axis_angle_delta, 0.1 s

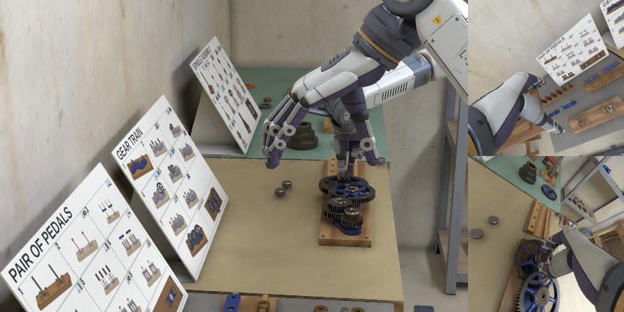R 407 -509 84, 0 0 -100, -23 -97 0, 18, tips 16 30 124, 24 63 126, 6 63 125, -11 43 56, -22 41 51. L 440 337 418, 0 0 -100, -100 0 0, 96, tips 15 12 123, 21 -106 124, 4 -106 125, -13 -107 122, -28 -104 102. Base. Camera 422 1222 727, 13 -93 -33, -99 -14 -2

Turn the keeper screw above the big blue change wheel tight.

right position: 0.0 0.0 0.0; rotation: 0.00 0.00 1.00 4.5; gripper: 1.9; thumb: 0.0 -0.1 0.0; index: 0.0 0.2 0.0; middle: 0.0 0.1 0.0; ring: 0.0 0.0 0.0; little: 0.1 0.0 0.0
left position: 0.0 0.0 0.0
base: 0.0 0.0 0.0
